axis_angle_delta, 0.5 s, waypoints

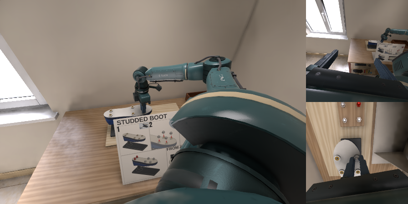R 426 -455 178, 1 1 -100, -85 53 0, 15. L 266 311 600, 64 -62 -45, -74 -66 -13, 110. Base. Head -54 38. Camera 80 -70 632, 46 -64 -62, -81 -59 0

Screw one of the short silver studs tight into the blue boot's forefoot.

right position: 0.0 0.0 0.0; rotation: 0.03 0.02 1.00 0.5; gripper: 3.0
left position: 0.0 0.0 0.0
base: 0.0 0.0 0.0
